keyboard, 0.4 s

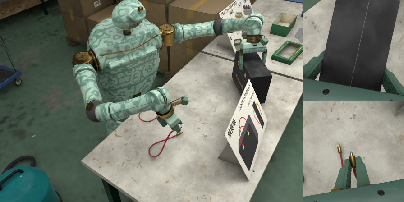R 48 803 745, 33 93 16, 47 -1 -88, 11. L 448 746 1082, 2 94 -34, -100 1 -4, 99. Base. Camera 913, -5 65 76, 100 7 0

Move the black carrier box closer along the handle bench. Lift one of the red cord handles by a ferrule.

R> a84 r68 w7 l1 x11 L> a68 r1 w5 q21 x10
